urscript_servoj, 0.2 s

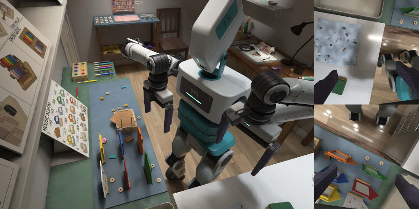R joints 121 8 -83 85 -60 103 -98, 371 18 339, 0 0 -100, 0 100 0, 128. L joints 11 136 20 107 -36 102 -153, 288 333 403, 0 0 -100, 0 -100 0, 128. Torso joints 386. Base. Camera 707 478 912, -45 -61 -65, -82 57 3
servoj([2.1042, 0.1481, -1.4408, 1.4867, -1.0490, 1.7979, -1.7060]) # right
rq_move(0) # right
servoj([0.1997, 2.3657, 0.3521, 1.8684, -0.6285, 1.7726, -2.6750]) # left
rq_move(0) # left
set_torso([0.386])
set_base([0.000, 0.000, 0.0000])

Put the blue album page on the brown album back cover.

servoj([2.1055, 0.1457, -1.4407, 1.4864, -1.0483, 1.7987, -1.7043]) # right
servoj([0.2052, 2.3623, 0.3505, 1.8709, -0.6292, 1.7736, -2.6739]) # left
set_base([0.000, 0.000, -0.0873])
